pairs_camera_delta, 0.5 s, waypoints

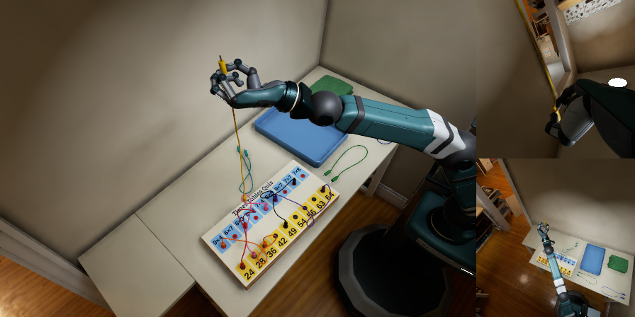R -37 -191 628, -65 -76 1, -70 60 -37, 2, tips 18 35 106, 19 58 107, 6 45 63. Base. Camera 1098, -8 -61 -79

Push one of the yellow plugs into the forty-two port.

position x=+55 y=+53 z=-10 rotation rx=-0.2 ry=-2.4 rz=-3.4 grip=-2 thumb thumb_x=+2 thumb_y=+15 thumb_z=-7 index index_x=+3 index_y=-15 index_z=-10 middle middle_x=+0 middle_y=+0 middle_z=+0 | base forward=+0 left=+0 turn_left=+0.0
